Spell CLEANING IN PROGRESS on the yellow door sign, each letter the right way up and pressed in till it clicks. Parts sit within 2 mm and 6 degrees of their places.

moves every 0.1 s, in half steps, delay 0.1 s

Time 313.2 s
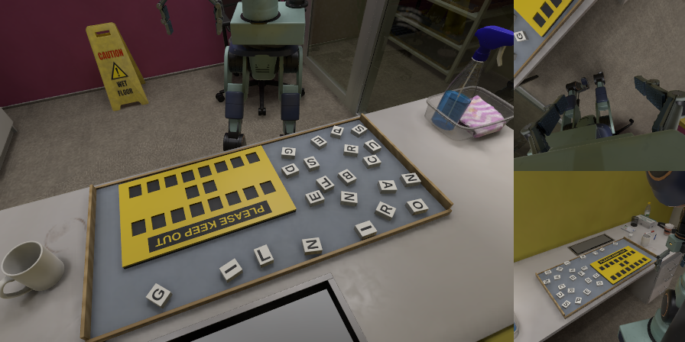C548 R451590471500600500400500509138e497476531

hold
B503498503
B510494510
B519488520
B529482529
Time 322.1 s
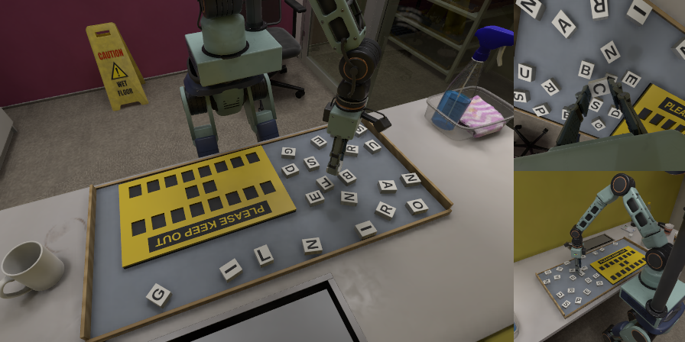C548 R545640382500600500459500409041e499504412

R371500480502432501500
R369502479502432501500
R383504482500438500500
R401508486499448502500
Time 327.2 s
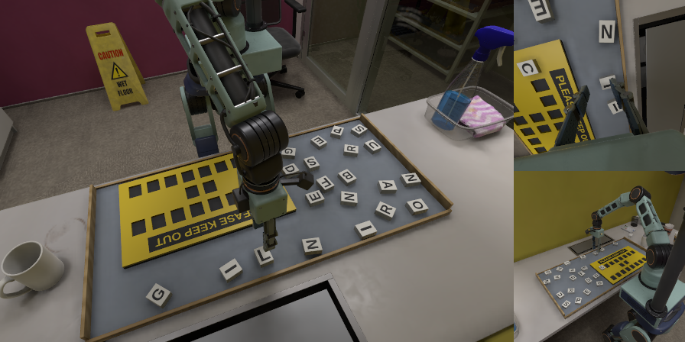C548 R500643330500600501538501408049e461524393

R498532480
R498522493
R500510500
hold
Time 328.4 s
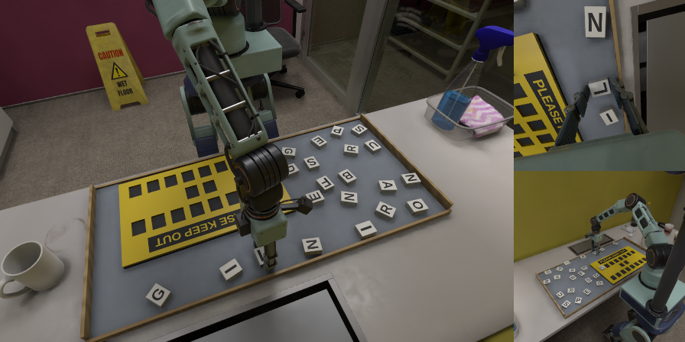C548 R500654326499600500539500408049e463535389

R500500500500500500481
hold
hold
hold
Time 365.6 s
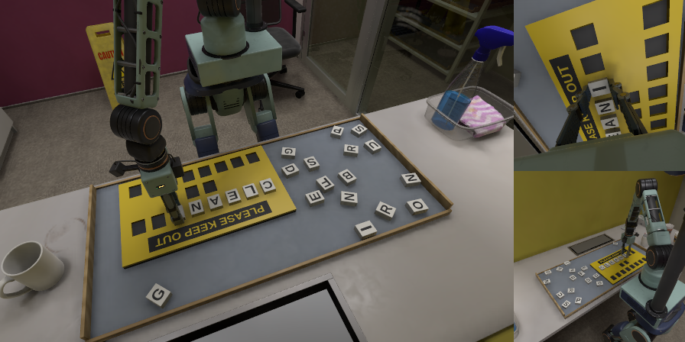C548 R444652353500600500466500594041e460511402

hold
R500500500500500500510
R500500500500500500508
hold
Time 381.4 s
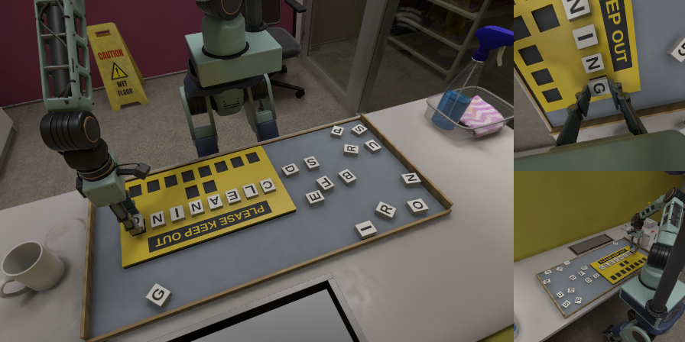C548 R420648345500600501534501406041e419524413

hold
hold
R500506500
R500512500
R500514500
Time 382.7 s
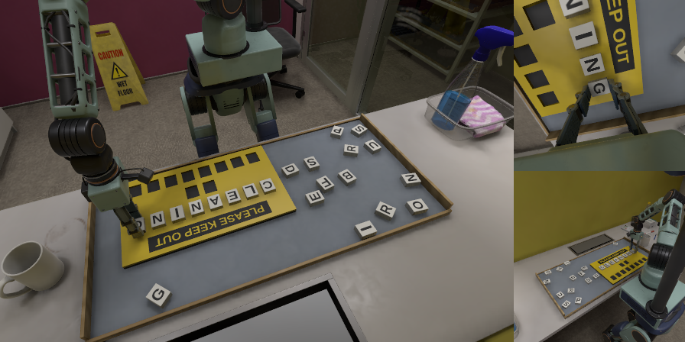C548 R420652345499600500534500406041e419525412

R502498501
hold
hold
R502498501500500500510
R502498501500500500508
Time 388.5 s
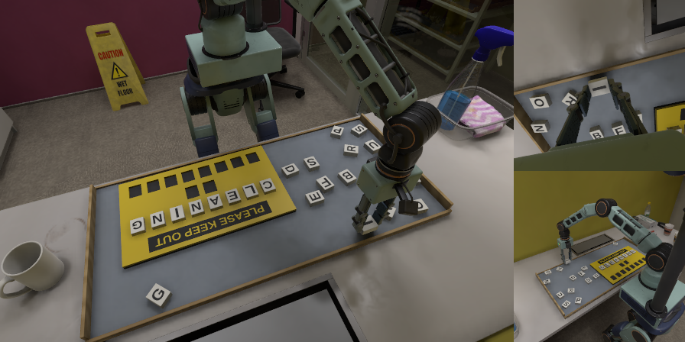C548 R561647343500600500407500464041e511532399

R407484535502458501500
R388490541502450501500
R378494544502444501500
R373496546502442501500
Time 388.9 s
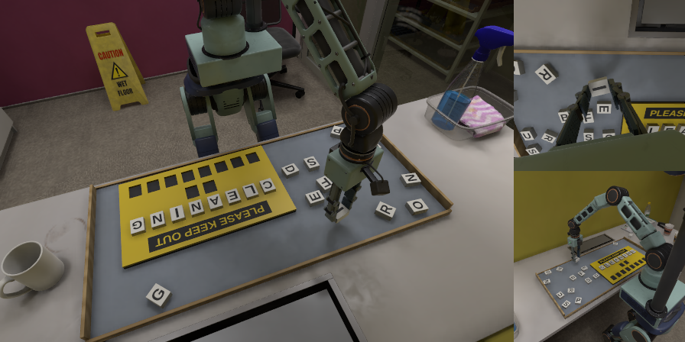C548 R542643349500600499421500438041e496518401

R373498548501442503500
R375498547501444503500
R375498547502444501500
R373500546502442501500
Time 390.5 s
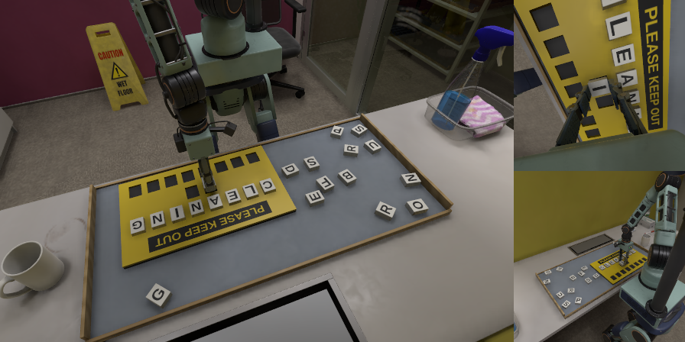C548 R462649377499600501534501406041e441503416

hold
R500504500
R500510500
R500514500
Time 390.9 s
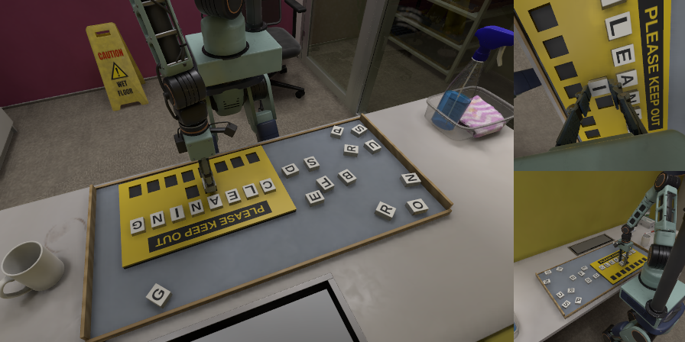C548 R462650377499600501534501406041e442503416

R500516500
R500526500
R502530501
R502534501
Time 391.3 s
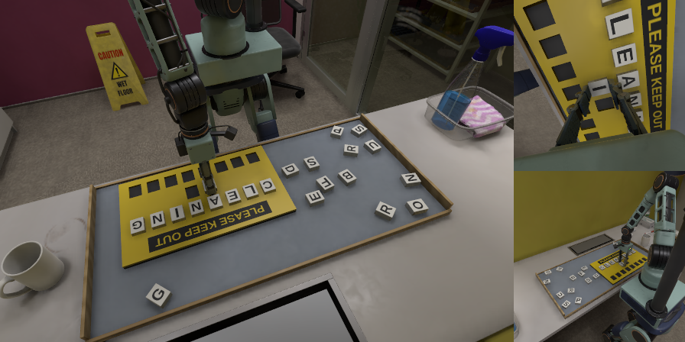C548 R462652377499600500534501406041e442505414

hold
R502520501
R502504501
R502500501
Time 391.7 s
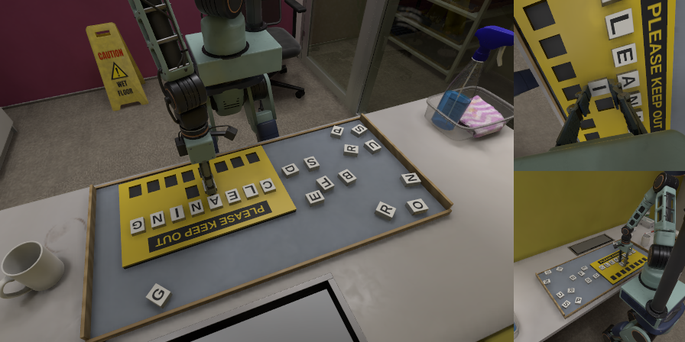C548 R462652377499600501534501406041e442505414

hold
hold
R502500501500498500510
R502500501500498500508
R502500501500500500500
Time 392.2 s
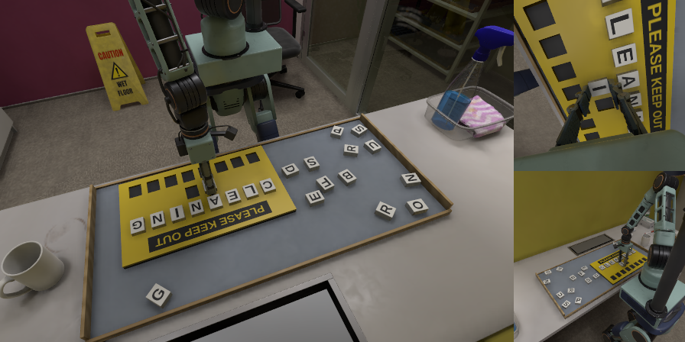C548 R462652377499600501534501406045e442505414

hold
R498490499
R498474499
R509464499500500500493
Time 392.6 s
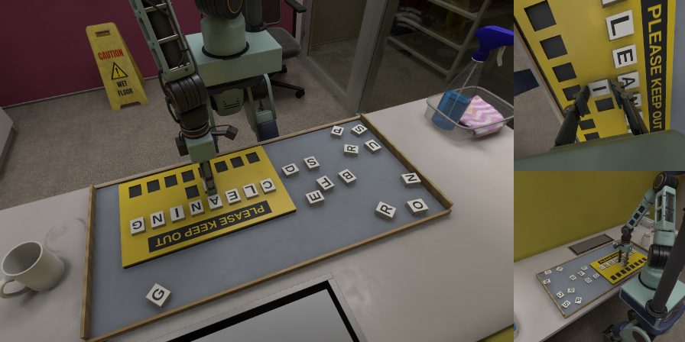C548 R462651377499600501534501406049e442504415

R528462499
R555468500500502500500
R582478502500504500500
R603488503500504500500
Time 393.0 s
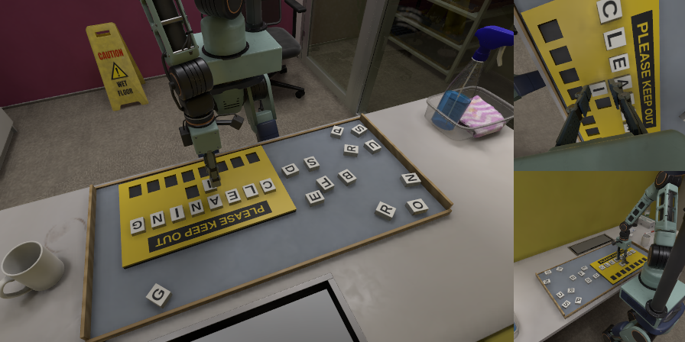C548 R471643378499600500533500406042e448499418

R618494503500506500500
R625496502501506498500
R629498501501506498500
R626500502501506498500e567516473
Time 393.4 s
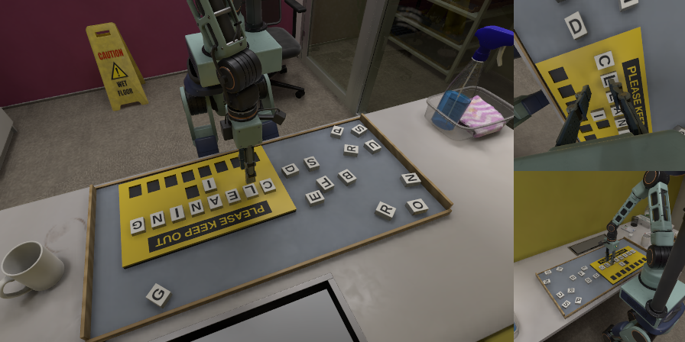C548 R496641378499600500529500404042e464499413

R626500504500504500500e566518475
R625500502500504500500
R626500502501506498500
R626500502499506497500
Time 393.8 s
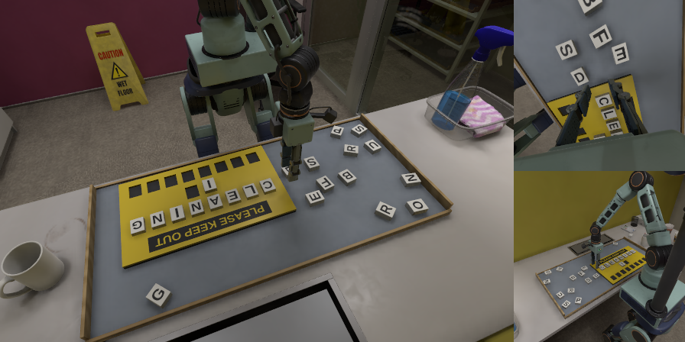C548 R521641379498600500526501403042e476502409

R625500502498506499500
R626500502500506500500
R626502502501504498500
R625502502499504497500
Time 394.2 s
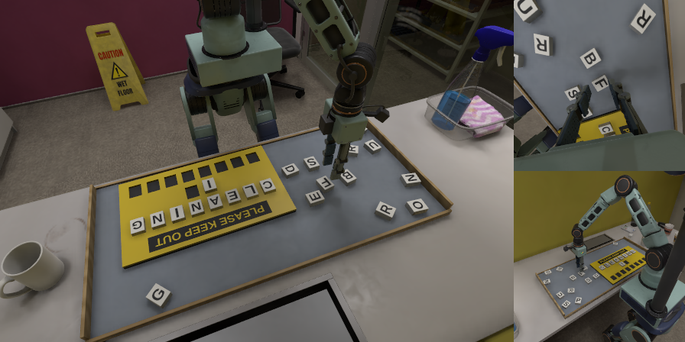C548 R553641380498600501521501402042e498512406

R625500502499506497500
R626502502499506497500
R625504502498506499500
R616506501498504499500
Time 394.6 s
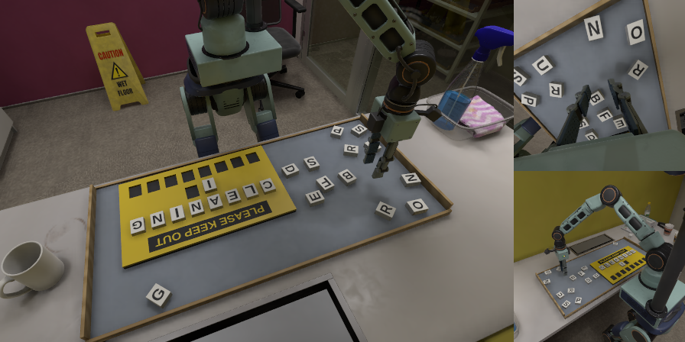C548 R577641381499600500517501402042e511520406

R606510501499504497500e565566508
R581518499499504497500
R554530498
R528532499
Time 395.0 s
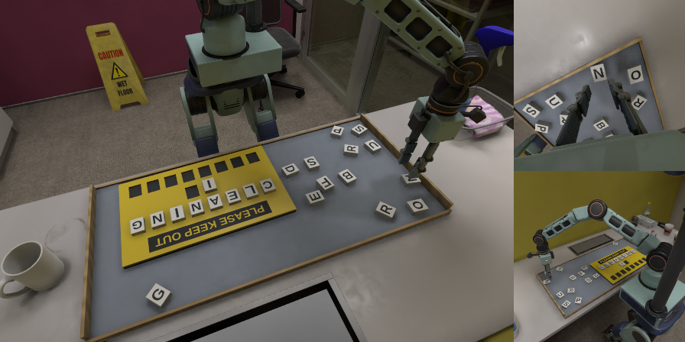C548 R601644382499600500514501401042e528537409

R509524499
R501512496
R501506498
hold
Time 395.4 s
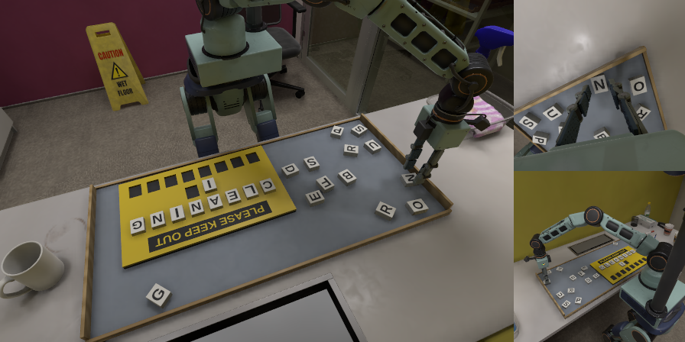C548 R603649381499600500514500401042e530540409

hold
hold
R500514500
R500526500
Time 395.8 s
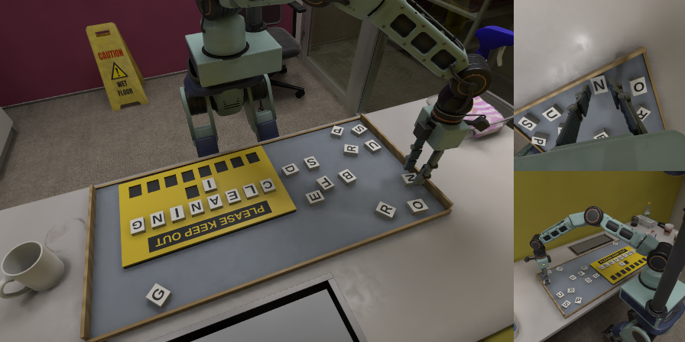C548 R603650381500600500514500401042e530541409

R500524500
R500514500
R499506502
hold
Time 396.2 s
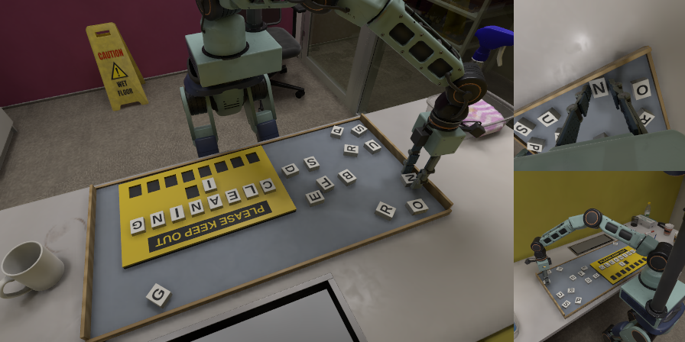C548 R603654381500600500514500401042e531543408

hold
R500500500500500500480
hold
hold
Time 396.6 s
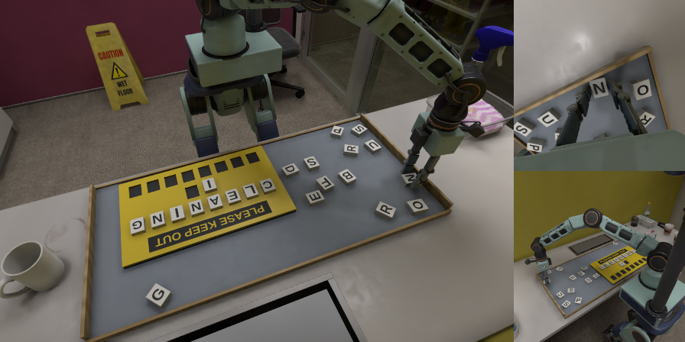C548 R603654381500600500514500401038e531543408

hold
hold
hold
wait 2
R500478500
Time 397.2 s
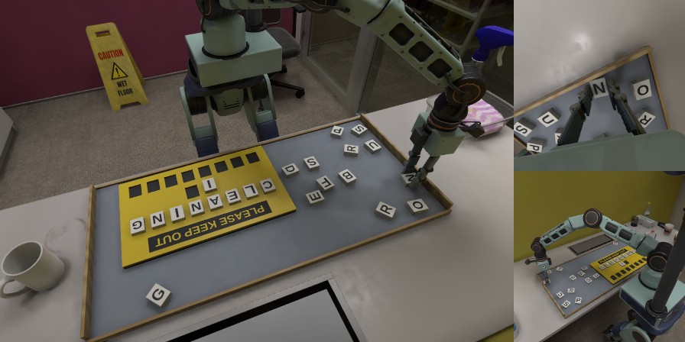C548 R603654382499600500514500401032e531543408

R498458499
R482452498500504500500
R460462499500510500500
R433474497500518500500
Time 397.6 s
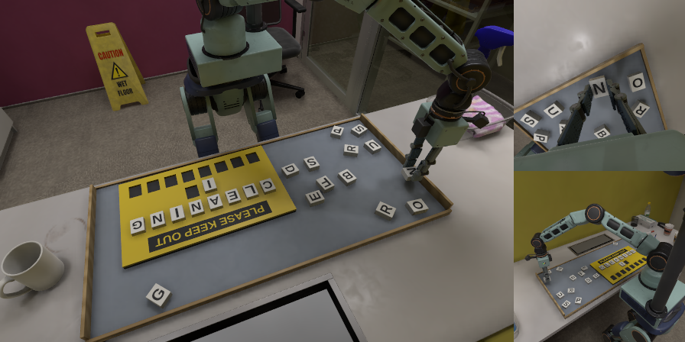C548 R599645381500600499511499401032e526534408

R410484496502524501500
R389490495502528501500
R379494493502530501500
R376496496502532501500e427444497
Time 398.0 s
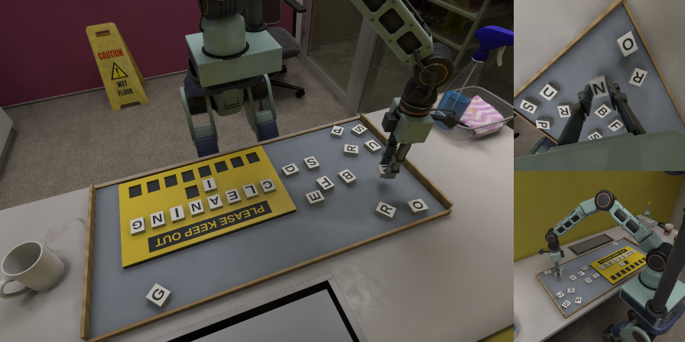C548 R580643380500600499493499400032e516522407

R376498496501532503500
R375498494501530503500
R375498494502532501500
R377500495502532501500
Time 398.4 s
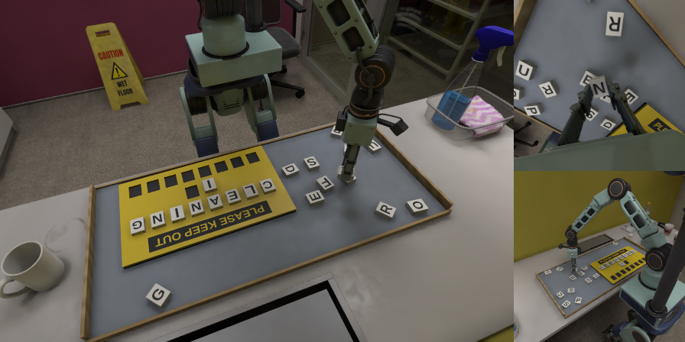C548 R552642379500600499469500405032e500510408

R377500495501532503500
R375500494501532503500
R375500494501532503500
R375500494499530502500
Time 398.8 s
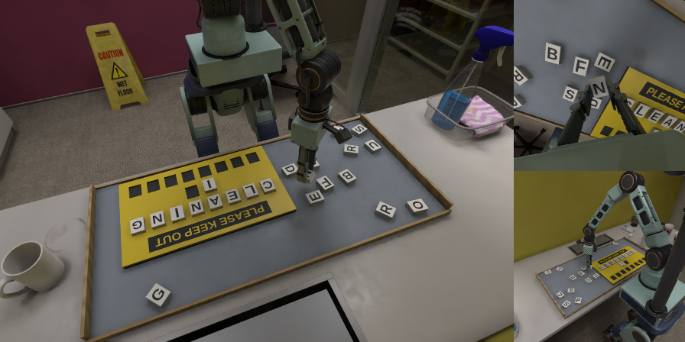C548 R521642377500600500444500417032e484501412

R377500495500530500500
R375500494500532500500
R375500494501532503500
R379500495501532503500
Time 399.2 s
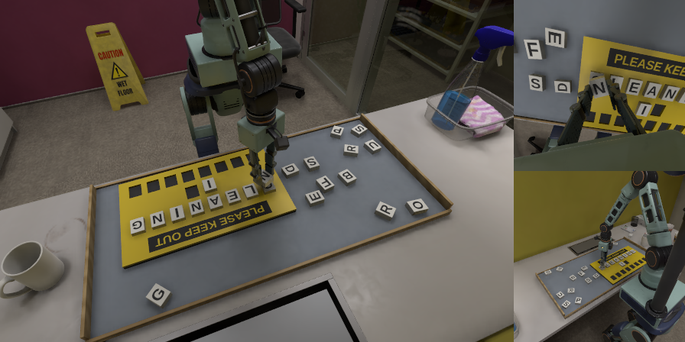C548 R497642375500600500428500431032e474498414

R377500495499532502500e435496511
R375502494500532500500e433498510
R375502494500530500500e439502510
R388504494499528502500e446506508
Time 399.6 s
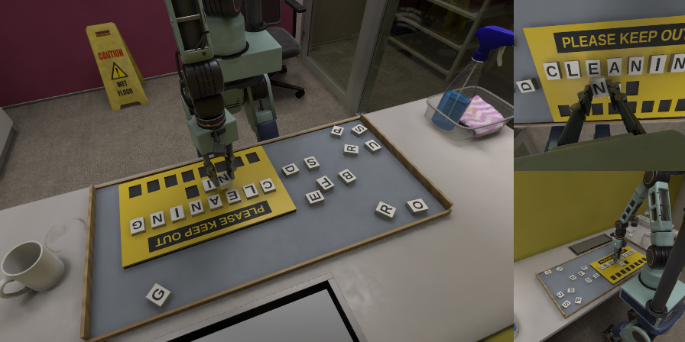C548 R470642374500600500413500450032e460497417

R404508496501524503500e456510504
R435516498501518503500
R460524499499510502500
R481526500499504502500
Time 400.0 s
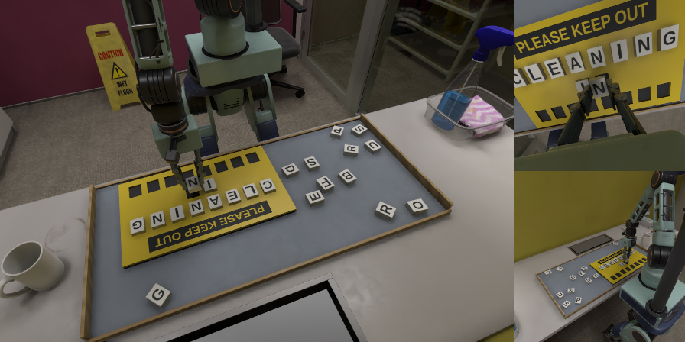C548 R452645373500600501406500465032e449499417

R496522501
R501512498
hold
hold
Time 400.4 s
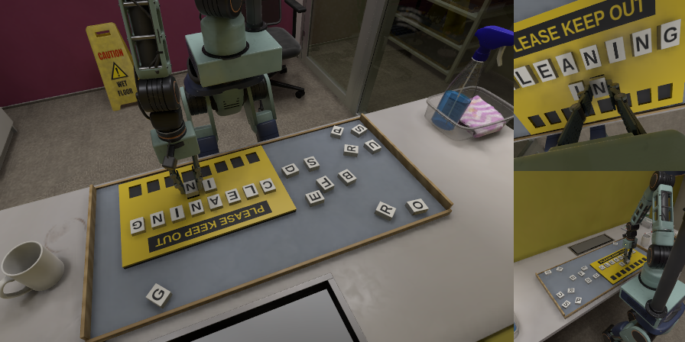C548 R450649373499600500406499466032e448502414

hold
R502504501
R500510500
R500516500
R500518500
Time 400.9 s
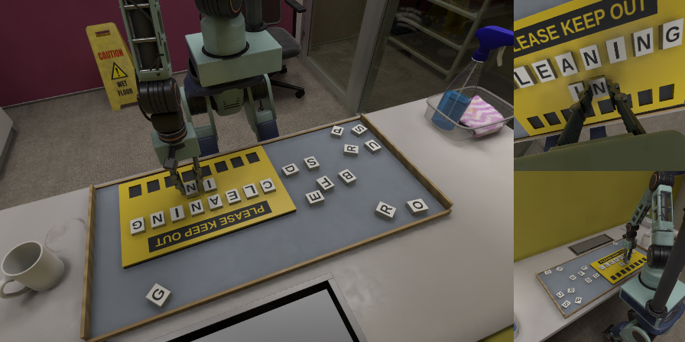C548 R450651373499600501406499466032e448503413

R500524500
R500530500
R500536500
hold
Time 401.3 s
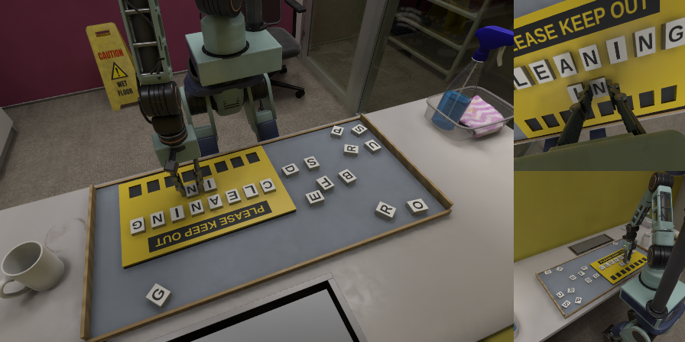C548 R450652373499600500406499466032e448504412

R500520500
R500504500
R500500500
hold
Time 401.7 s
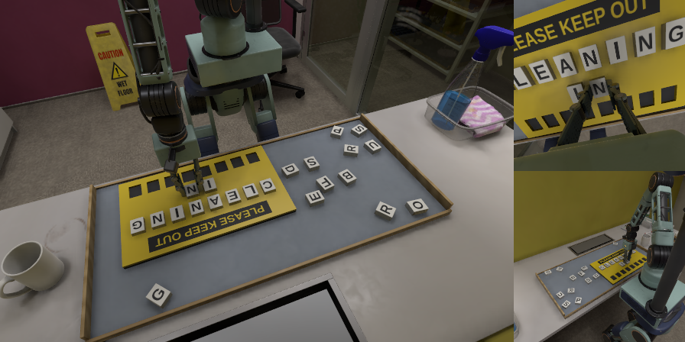C548 R450652373499600500406500466032e448504412

hold
R500500500500500500510
R500500500500500500505
hold
hold
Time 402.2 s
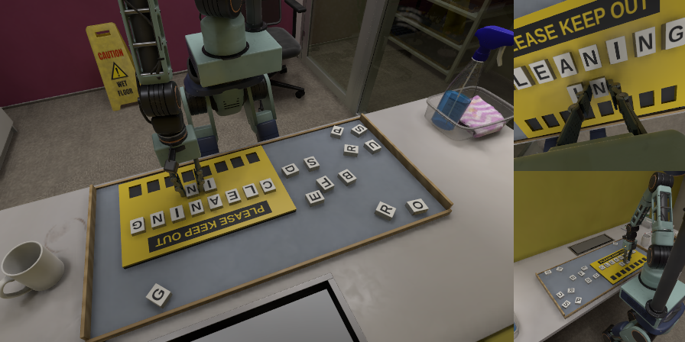C548 R450652373499600500406500466038e448504412

R500490500
R500474500
R509464505500498500513
R525462513500494500500
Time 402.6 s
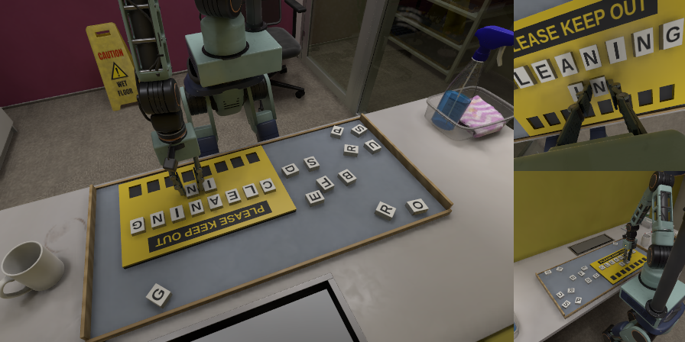C548 R450649373499600500406499466038e448502414

R548470526500490500500
R572480536500486500500
R591488547500482500500
R605492556500480500500
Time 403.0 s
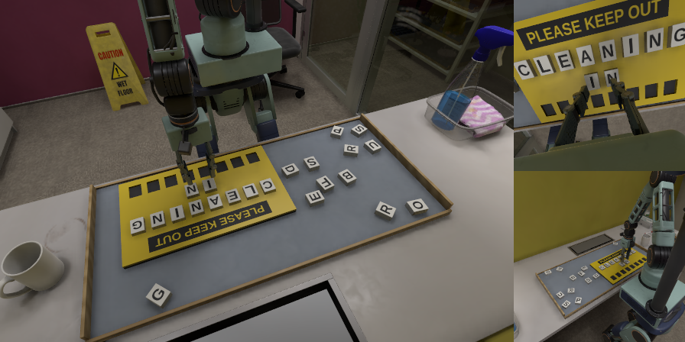C548 R460643378499600500409499459051e455496420

R610496554501478498500
R612498548503478499500
R616500545503478499500
R620500538501478498500
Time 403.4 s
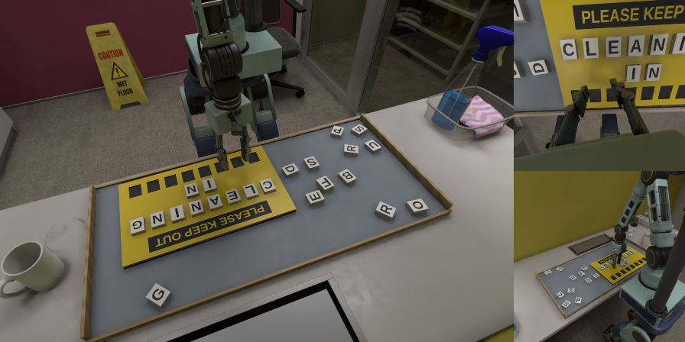C548 R484641390499600500416499445051e470491423

R621500543501478498500
R620500551501478498500e565502508
R618500563501478498500e565502514
R613502572501478498500e567502521
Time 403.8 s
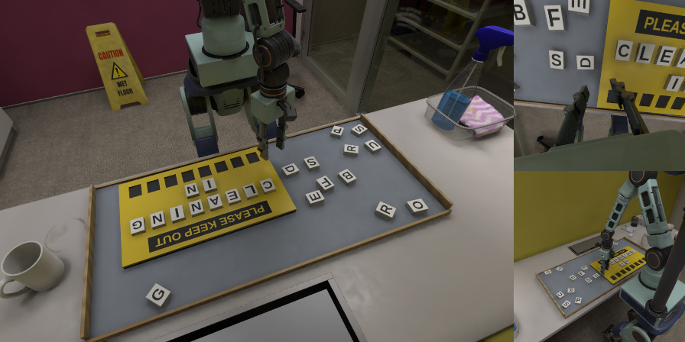C548 R510641400499600500427499432051e485491425

R606502578501478498500
R597500579501478498500
R597502573501478498500
R602504566501478498500
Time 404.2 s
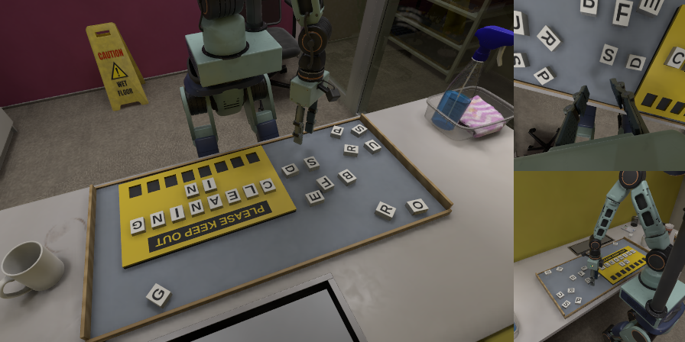C548 R533641417499600499440499420051e501491432

R601506557502480501500
R595508550502482501500
R573518539501486498500
R546530525501490498500
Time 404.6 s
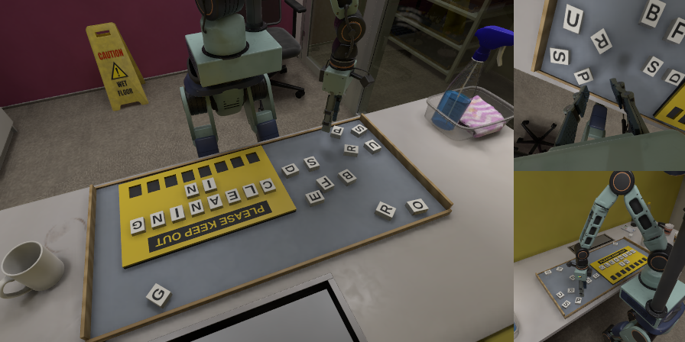C548 R555643430499600500452499412051e514496436

R523532512501494498500
R509526503
R502514501
hold
